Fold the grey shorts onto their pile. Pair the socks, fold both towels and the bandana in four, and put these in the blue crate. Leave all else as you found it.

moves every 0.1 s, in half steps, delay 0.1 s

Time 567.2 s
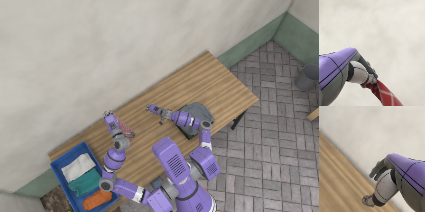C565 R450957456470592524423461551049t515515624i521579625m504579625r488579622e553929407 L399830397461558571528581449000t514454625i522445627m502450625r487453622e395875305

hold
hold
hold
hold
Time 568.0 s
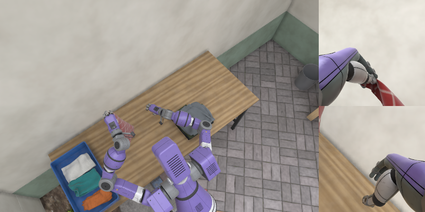C565 R450957456470592524423461551049t515515624i521579625m504579625r488579622e553929407 L399830397461558571528581449000t514454625i522445627m502450625r487453622e395875305

hold
hold
hold
hold
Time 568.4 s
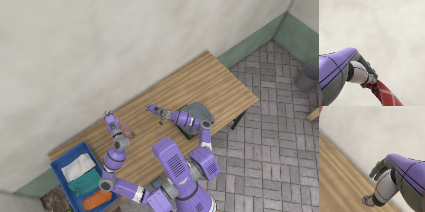C565 R450957456470592524423461551049t515515624i521579625m504579625r488579622e553929407 L399830397461558571528581449000t514454625i522445627m502450625r487453622e395875305

hold
hold
hold
hold
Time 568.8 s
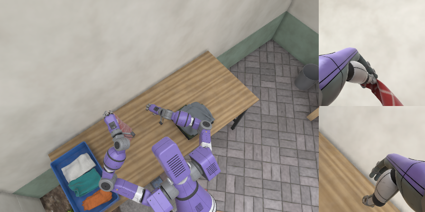C565 R450957456470592524423461551049t515515624i521579625m504579625r488579622e553929407 L399830397461558571528581449000t514454625i522445627m502450625r487453622e395875305

hold
hold
hold
hold
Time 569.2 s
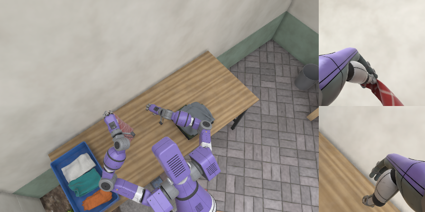C565 R450957456470592524423461551049t515515624i521579625m504579625r488579622e553929407 L399830397461558571528581449000t514454625i522445627m502450625r487453622e395875305

hold
hold
hold
hold
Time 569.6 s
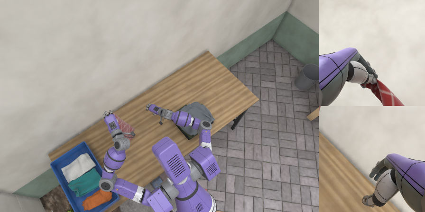C565 R450957456470592524423461551049t515515624i521579625m504579625r488579622e553929407 L399830397461558571528581449000t514454625i522445627m502450625r487453622e395875305

hold
hold
hold
hold
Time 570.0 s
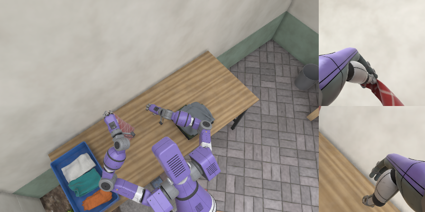C565 R450957456470592524423461551049t515515624i521579625m504579625r488579622e553929407 L399830397461558571528581449000t514454625i522445627m502450625r487453622e395875305

hold
hold
hold
hold
